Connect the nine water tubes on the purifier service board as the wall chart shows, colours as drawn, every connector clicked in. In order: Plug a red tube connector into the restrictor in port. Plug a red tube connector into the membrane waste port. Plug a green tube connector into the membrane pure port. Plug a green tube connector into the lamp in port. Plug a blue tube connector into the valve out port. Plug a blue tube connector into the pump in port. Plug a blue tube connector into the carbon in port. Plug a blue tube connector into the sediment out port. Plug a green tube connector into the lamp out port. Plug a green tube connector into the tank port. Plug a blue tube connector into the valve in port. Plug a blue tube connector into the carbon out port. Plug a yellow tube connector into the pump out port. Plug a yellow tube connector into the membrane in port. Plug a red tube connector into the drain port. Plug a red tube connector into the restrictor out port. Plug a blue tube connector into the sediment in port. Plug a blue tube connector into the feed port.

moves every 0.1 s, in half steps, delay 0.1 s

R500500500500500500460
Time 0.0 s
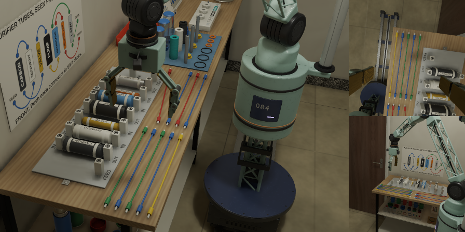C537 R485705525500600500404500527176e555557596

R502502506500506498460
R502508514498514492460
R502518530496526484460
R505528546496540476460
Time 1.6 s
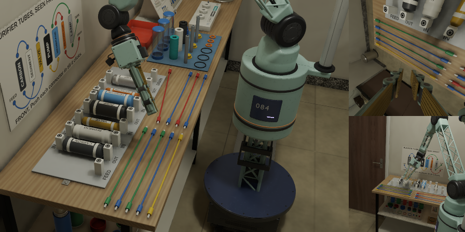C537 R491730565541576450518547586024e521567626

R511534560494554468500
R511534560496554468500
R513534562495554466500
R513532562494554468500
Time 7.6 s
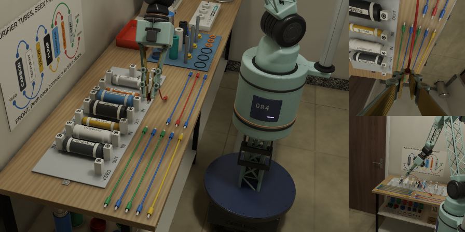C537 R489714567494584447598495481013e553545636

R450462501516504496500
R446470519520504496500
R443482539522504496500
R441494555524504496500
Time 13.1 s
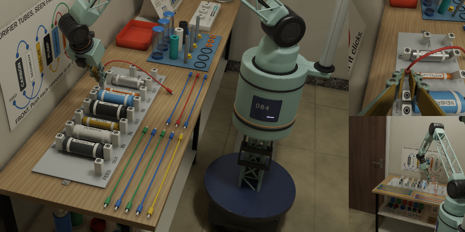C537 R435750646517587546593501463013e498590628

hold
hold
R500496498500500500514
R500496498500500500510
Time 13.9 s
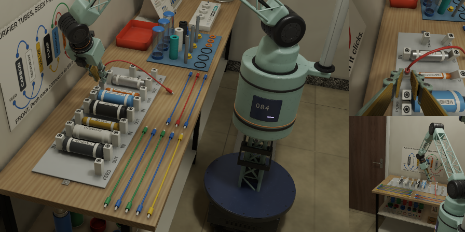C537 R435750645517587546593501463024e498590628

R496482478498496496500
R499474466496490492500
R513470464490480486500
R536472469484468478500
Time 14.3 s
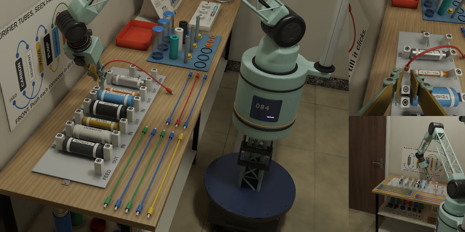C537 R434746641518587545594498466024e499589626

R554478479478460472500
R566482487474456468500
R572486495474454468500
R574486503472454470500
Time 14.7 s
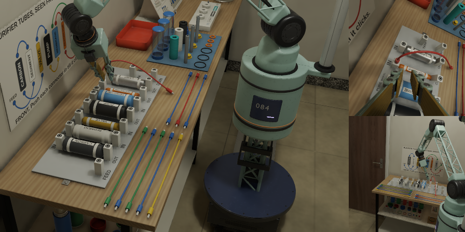C537 R444741636522590538597477497024e505581627

R572488507470454470500
R572488513470456472500
R570492515470456474500
R572492517470456476500
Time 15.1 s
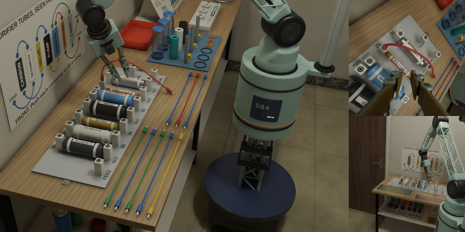C537 R460738637528592529585462537024e512573633

R570496521468456478500
R572496525468454480500
R570500527468452482500
R570504529466452485500
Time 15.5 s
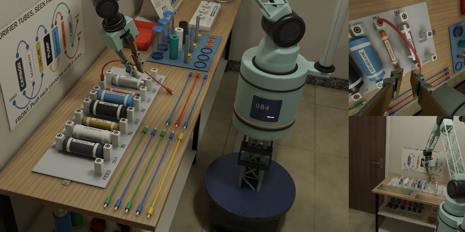C537 R476737642533593519560464572024e519566640

R571508533466452487500
R571514535466450489500
R565522533466452491500
R554532531470458492500
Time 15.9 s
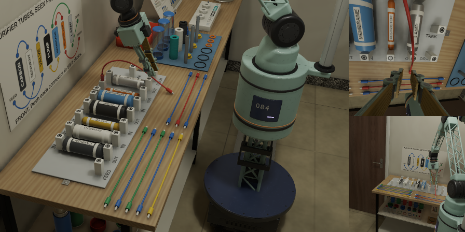C537 R489739647536593510529479593024e523561649

R540534523478468494500
R526528514486480496500
R512516506494490498500
R504506502
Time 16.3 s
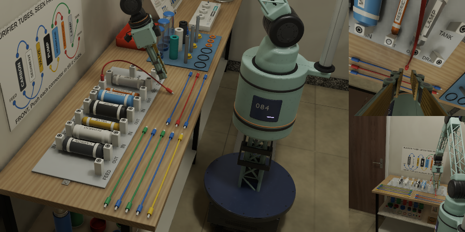C537 R500746653538592501499500600024e521562656

hold
hold
hold
R506512500
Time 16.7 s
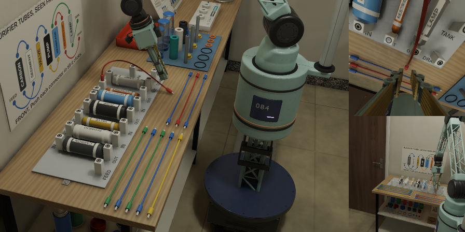C537 R501747654538592501498500600024e520563656

R510528500500504502500
R516544500500506504500
R522554500500506506500
R522554498500506508500
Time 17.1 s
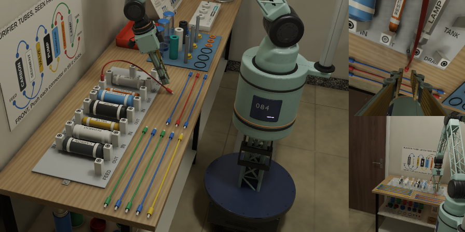C537 R503753654537593500500500600024e517565656

R518546498500506506500
R512530500
R506518500
R504506500
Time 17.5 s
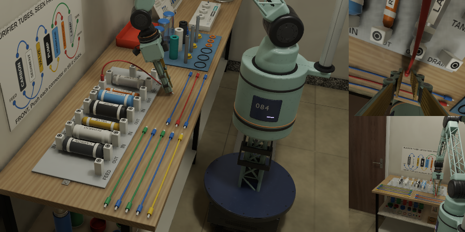C537 R507763653535594499504500600024e512570656

hold
hold
R500500500500500500476
hold
hold
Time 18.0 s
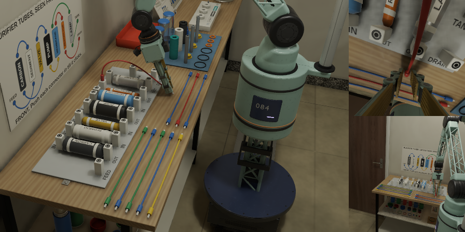C537 R507764653534594499504500600024e511571656

hold
hold
hold
hold
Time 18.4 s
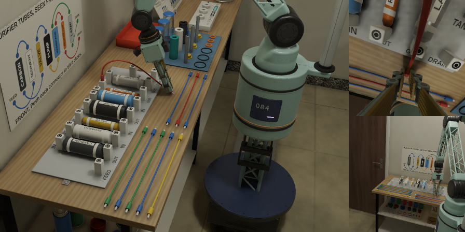C537 R507764653534594499504500600013e511571656

R498492500
R494480500
R490464498
R484454498
R484448500
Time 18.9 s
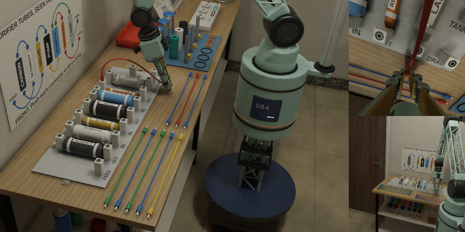C537 R506759653534594499504500600013e515568656

R484450500
R488460500
R492476500
R496490500
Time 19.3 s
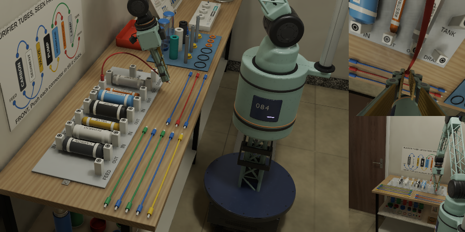C537 R503749653534594499504500600013e522561656

hold
hold
hold
R494492498492498502500
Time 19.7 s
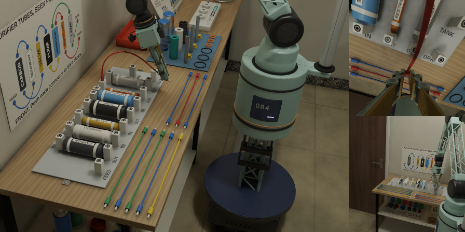C537 R502747653534594499504500600013e523561656

R482482494484496506500
R466472491474492512500
R450468485464488517500
R440470485462486523500
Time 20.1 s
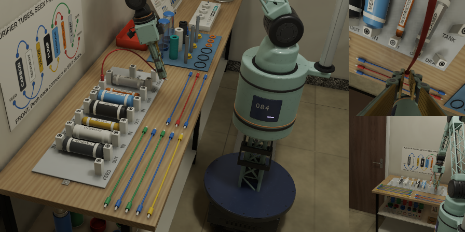C537 R498744652530595491499510600013e526558660

R434476485462486527500
R432482485466486533500
R430484485471488536500
R430486485477490540500
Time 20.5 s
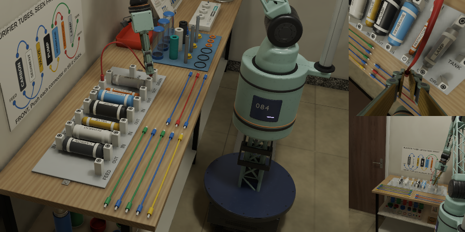C537 R485739648516594470483533593013e529556669

R430488487483490542500
R432492487489492542500
R434494487495492540500
R434494487501494538500
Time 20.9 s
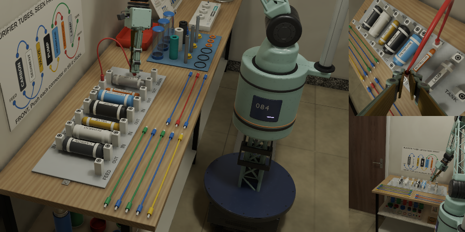C537 R470736645493590458465537586013e530556673

R436496487505494536500
R438498485509494534500
R438500485512496532500
R438502485514498530500
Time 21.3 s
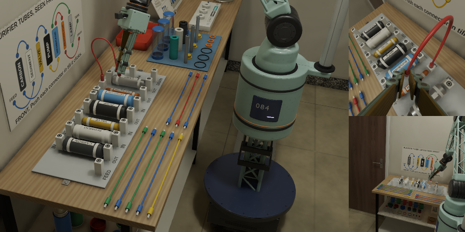C537 R455736641474587459452525584013e530556671

R436508483516496526500
R438514485516498522500
R446522489514498516500
R458524493510500510500
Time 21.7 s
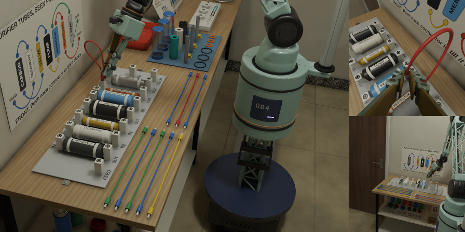C537 R442738638460586467446507584013e526558664

R472520494
R486514498502500504500
R494506500
hold
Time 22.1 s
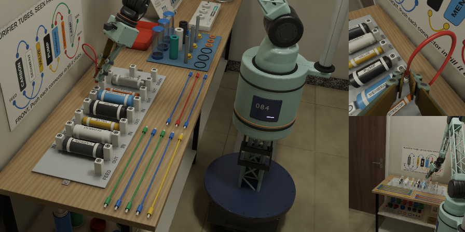C537 R435742637456585471446500584013e521562661

hold
hold
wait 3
R500506500
R500512500502500500500
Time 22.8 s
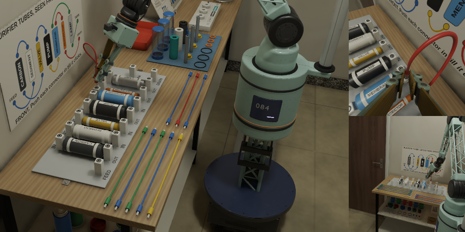C537 R435742637456585471446500584013e520563661

R500516500
R502516500
R500516500
R500516500
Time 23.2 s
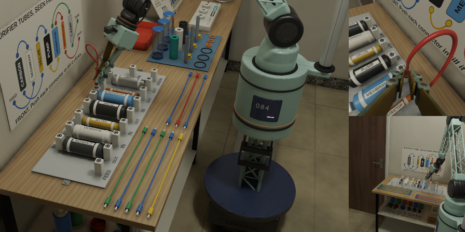C537 R435745637456585472446499584013e518564661

R500516500
R500520500
R500522500
R500524500
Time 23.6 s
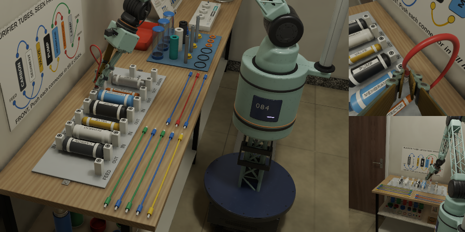C537 R435748637455585472446499584013e516566661

hold
hold
R500506500
R500500500
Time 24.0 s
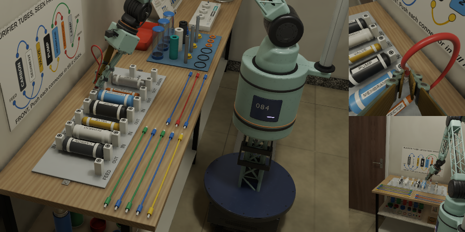C537 R435749637455584471446499584013e515567661

R500498500
hold
hold
R500498500500500500514
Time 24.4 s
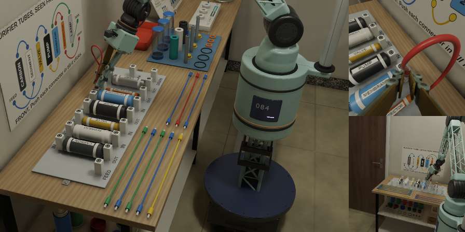C537 R435749637455585472446499584013e515567660

R500498500500500500510
hold
hold
R504496502
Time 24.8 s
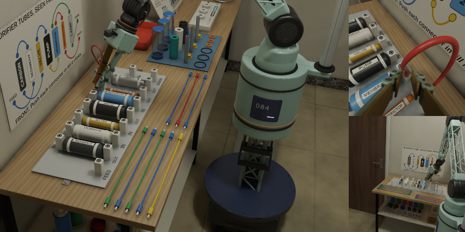C537 R435749637456585472446499584027e515567661

R510492506
R520482504498504500500
R532472498494508498500
R540466475486516494500
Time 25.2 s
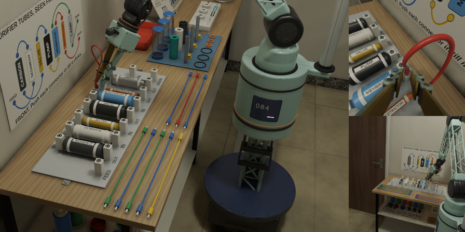C537 R437747637455585472447500585024e518565661

R541470443476526488500
R537476411468534484500
R534482391464538483500
R528486384462538481500
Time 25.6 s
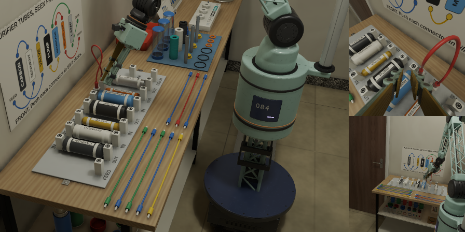C537 R446740626455583467464517592024e525559656

R524490380460538479500
R524492382458538477500
R520494380458536475500
R518498380458534473500
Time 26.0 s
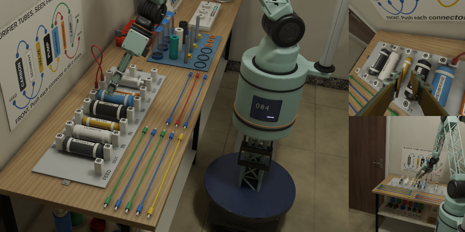C537 R452737601456580458498546589024e527559643

R516500382460534473500
R516500382460534471500
R514502382460534469500
R510506384459532467500
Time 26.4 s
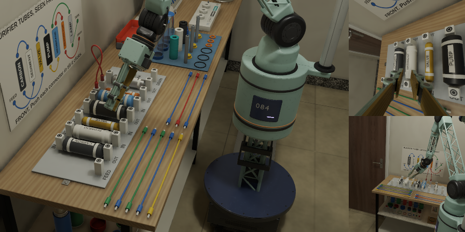C537 R455737578459576450529563572024e527561630

R510506384461532465500
R510508386461530465500
R508510384461530463500
R506516386463530461500
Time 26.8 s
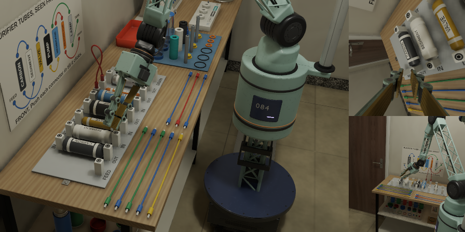C537 R458738550464570439565566537024e524567617

R504516388465528459500
R504518390465528457500
R502522392465528457500
R502528392467526456500
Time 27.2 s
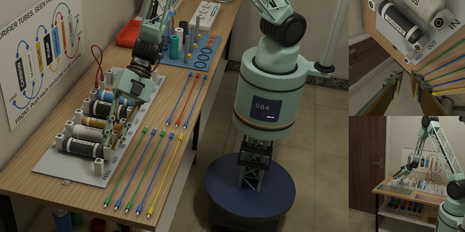C537 R460741525470565430589546505024e521576604

R500534396469524454500
R501538406473522458500
R501540420480518468500
R501536440484512478500
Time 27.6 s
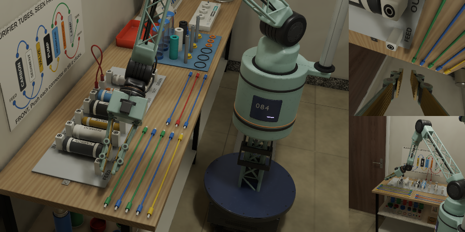C537 R460748503477559423597513480024e516588592

R501526464490506488500
R502516484
R500506494
R498502498498500500500
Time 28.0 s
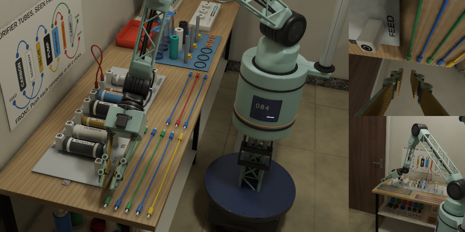C537 R461754494478557420597500474024e513596585

hold
hold
R500516500
R500534498
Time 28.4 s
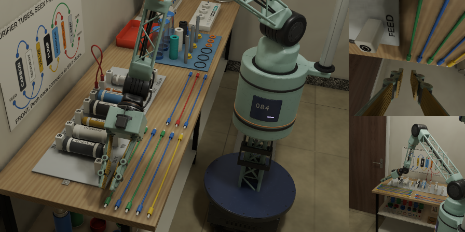C537 R461754494478556420597500474024e513596585

R498550498
R500554498
R500542500
R500524500
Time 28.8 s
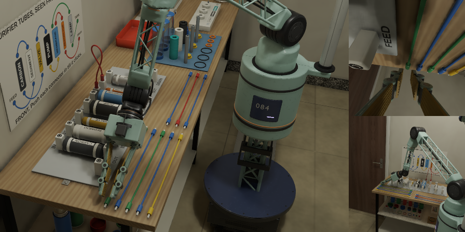C537 R460763493479556420597500474024e508604582

R500508502
hold
hold
R500500500500500500476
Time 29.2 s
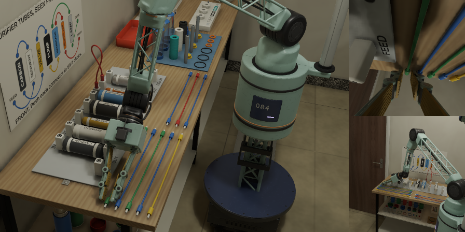C537 R460767493478556420597500474024e507607581

hold
hold
hold
hold
hold
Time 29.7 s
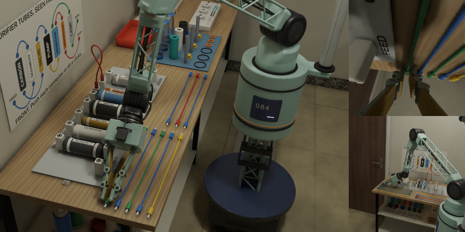C537 R460767493478556420597500474013e507607581

hold
R500492500
R500480500
R500462500
R500448500
R500442500502500500500
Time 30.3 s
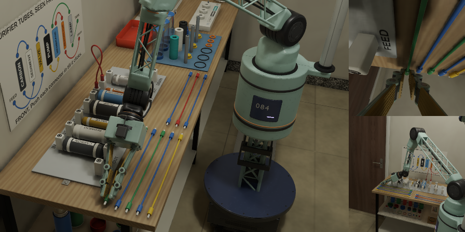C537 R460762493478555420597500474013e509603582

R502444500
R500458498
R498472498
R498488500
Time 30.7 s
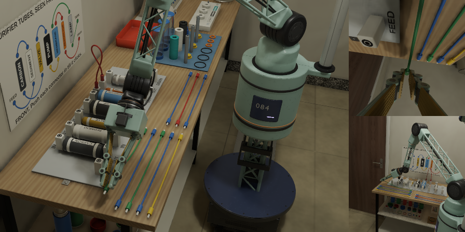C537 R461751493478556420596500474013e515593586

hold
R500500500498500500500
hold
hold
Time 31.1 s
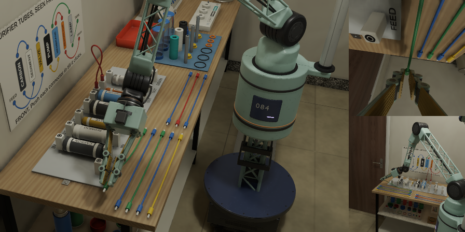C537 R460749493478556420596500474013e515592586

R494490506504500498500
R486478514508500496500
R476460526516500494500
R467448537522500494500
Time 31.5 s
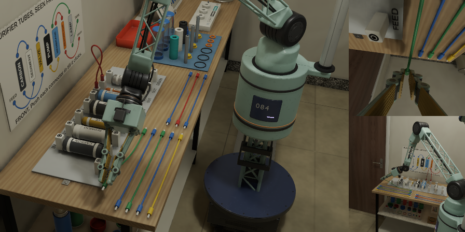C537 R459747495479558421596499474013e516590588

R463446543524500494500
R463452543524502492500
R465460541522502494500
R469462540520502496500
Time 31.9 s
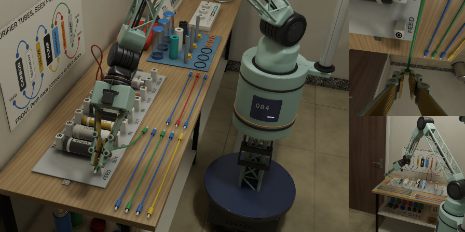C537 R452736503482570431596498473013e522579597

R471468540518502496500
R473472540518502494500
R475476542518502494500
R477480546520502494500
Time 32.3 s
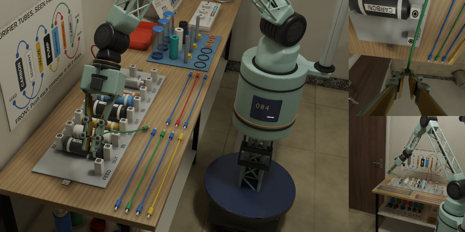C537 R445729512485579441596498472013e525573603

R477480552522502494500
R475480556522502494500
R475484564524500494500
R475488572528500492500
